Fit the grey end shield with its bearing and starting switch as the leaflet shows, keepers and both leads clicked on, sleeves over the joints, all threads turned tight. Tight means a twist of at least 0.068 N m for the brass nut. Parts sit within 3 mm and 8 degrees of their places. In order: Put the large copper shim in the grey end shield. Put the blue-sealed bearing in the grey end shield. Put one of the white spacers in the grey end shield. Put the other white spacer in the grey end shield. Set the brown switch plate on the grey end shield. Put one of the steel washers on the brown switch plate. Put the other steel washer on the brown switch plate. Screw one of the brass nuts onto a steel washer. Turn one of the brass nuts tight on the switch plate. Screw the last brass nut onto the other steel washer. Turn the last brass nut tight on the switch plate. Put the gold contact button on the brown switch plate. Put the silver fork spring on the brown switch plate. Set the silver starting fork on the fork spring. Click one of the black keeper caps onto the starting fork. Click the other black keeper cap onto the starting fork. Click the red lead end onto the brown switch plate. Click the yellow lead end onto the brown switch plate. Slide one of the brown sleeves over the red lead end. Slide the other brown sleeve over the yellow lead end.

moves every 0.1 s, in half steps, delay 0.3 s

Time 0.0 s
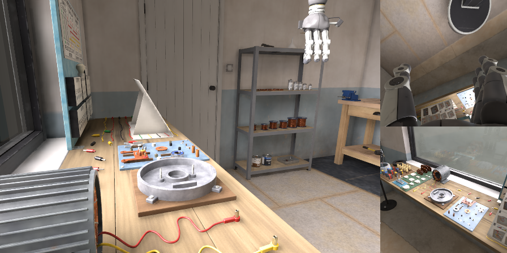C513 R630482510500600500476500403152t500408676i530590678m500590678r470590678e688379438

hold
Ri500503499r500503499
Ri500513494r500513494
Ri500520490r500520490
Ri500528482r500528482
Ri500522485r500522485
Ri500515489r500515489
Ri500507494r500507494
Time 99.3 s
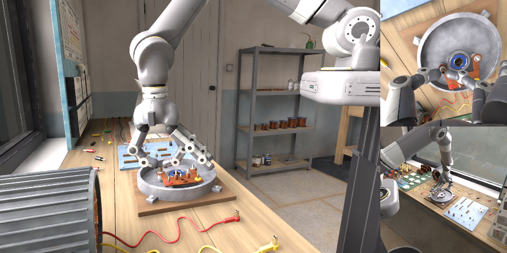C513 R481558392505600500600495494009t500483658i530625657m500515660r470624657e531421441

Rm500495500
Rt500499500
Rt500501499i500497503m500496498r500498502
Ri500495505r500494505
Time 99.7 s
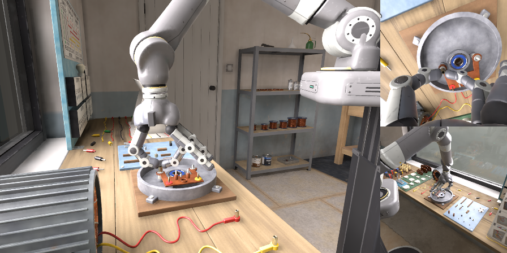C513 R481558392505600500600495493003t500486658i530625657m500512661r470624657e532421441

R500502500500512500500t500502499i500493506e502494492
R500500500500554500500i500493506r500495504e507484474
R500500500500590500500i500496503r500494504
R500500500500602500500i500496503r500494504
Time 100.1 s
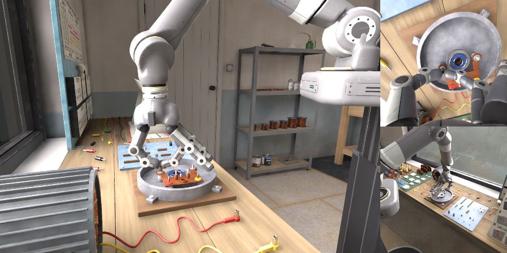C513 R482558392505600500599495489003t500485658i530621661m500511661r470620661e532421440

R500500500500604500500r500494504
R500500500500606500500i500497502r500496503
R498500501500606500500
R498500501500606500500i500497502
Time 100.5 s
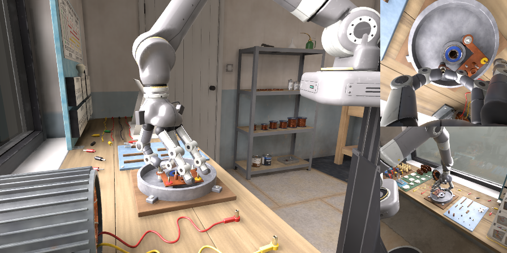C513 R482558392503600496557495418003t500485658i530615665m500511661r470613666e534417434

R498500501500606500500i500497502
R498500501500608500500
R501500502500610500500
R501500502500610500500e515486440
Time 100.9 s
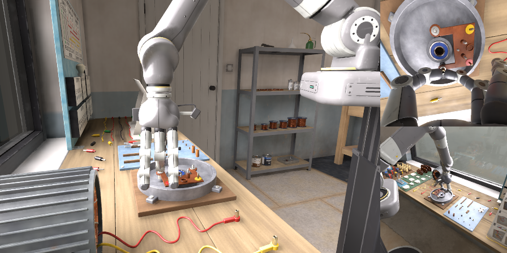C513 R481558392499600495478495403003t500485658i530612667m500511661r470611668e536413426

R501502502500612500500
R501502502500614500500
R501500502502614499500
R501500502502616499500
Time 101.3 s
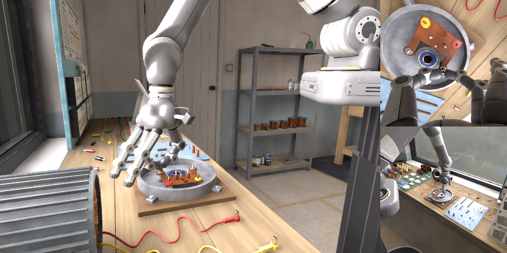C513 R481558392496600497417495445003t500485658i530611668m500511661r470611668e540410414

R501502502501614502500
R500502500501614502500
R500502500500614500500
R500502500500614500500
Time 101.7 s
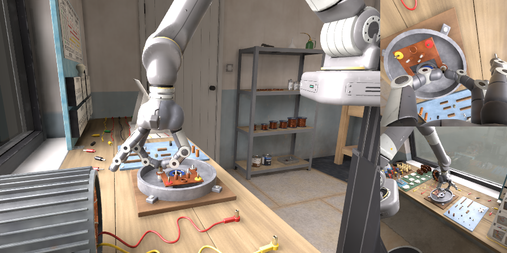C513 R481558392495600502409495541003t500485658i530611668m500511661r470611668e543410400

R500500500500614500500
R500502500502614499500
R500502500502614499500
R500502500501614502500
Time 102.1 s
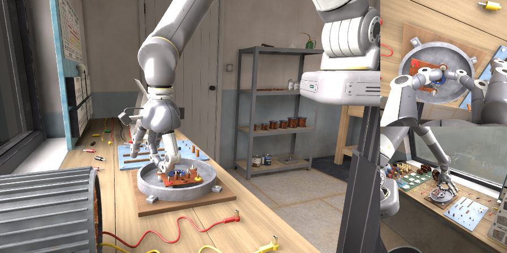C513 R481558392498600504465495594003t500485658i530611668m500511660r470611668e546413387

R500502500501614502500
R500502500502614499500
R500502500502614499500
R501502502500614500500
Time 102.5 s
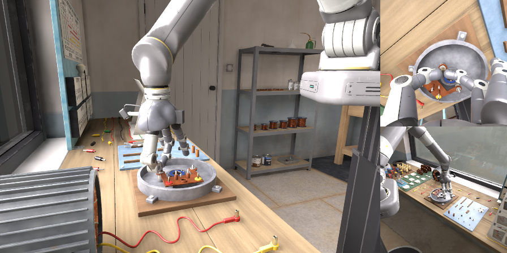C513 R481558392502600504551495586003t500485658i530611668m500511660r470611668e549420376

R501502502500614500500
R501502502500592500500
R501500502500544500500
R499500503500510500500
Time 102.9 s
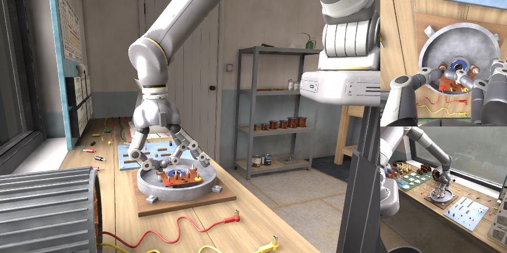C513 R481558392505600500599495513003t500485658i530611668m500511660r470611668e551427367

hold
hold
R500502500500492500500m500498499
R501502502500480500500t500501500m500499500
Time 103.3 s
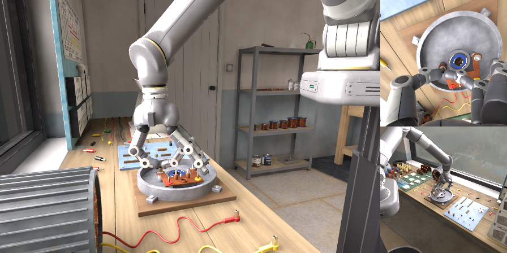C513 R481558392505600499600495493003t500485658i530611668m500511661r470611668e551429366

R501502502500444500500t500498500m500501500
R501502502500404500500t500497500m500503500
R500500500500386500500t500497500
R500500500500386500500
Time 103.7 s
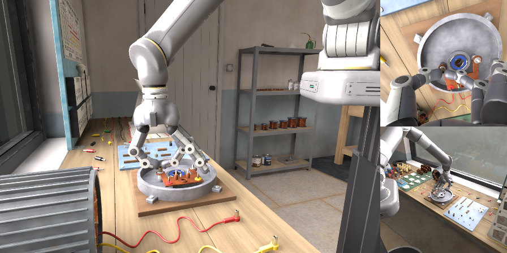C513 R481558392505600501597495525004t500484658i530611668m500511660r470611668e551427368

R500500500500386500500i500502498m500502500r500503498
R500498500500386500500t500501500i500508494r500508494
R498498501500386500500i500511492r500511492
R500498500500386500500i500510492r500510492
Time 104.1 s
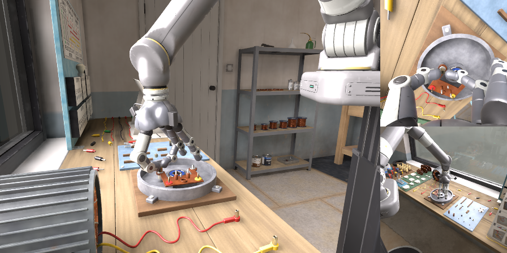C513 R481558392503600504551495586009t500482658i530611668m500514661r470611668e549420376

R500500500500386500500i500507495
R500500500500388500500r500502498
R500498500499388498500r500503497
R501498502499386498500i500501499r500503497
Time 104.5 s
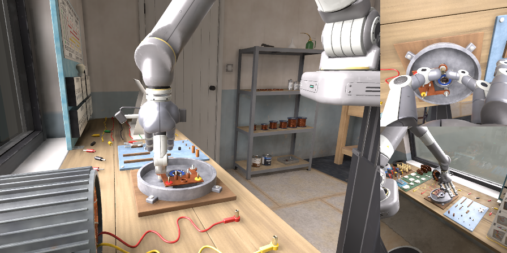C513 R481558392498600505465494593009t500483658i530622659m500515661r470621660e546414386

R499500503500386500500r500505496
R500500500500388500500
R500500500499388498500
R500500500499386498500r500504496
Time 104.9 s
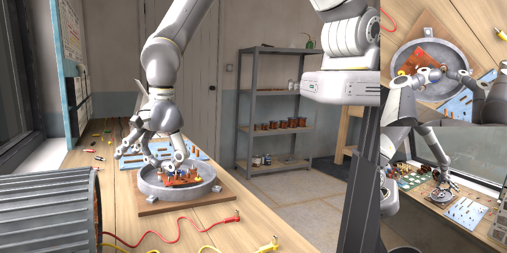C513 R481558392495600502405494531009t500483658i530624657m500515661r470620662e543410399

R501500502499388498500
R501500502499388498500
R500500500497388499500r500504496
R500500500498390501500r500503497
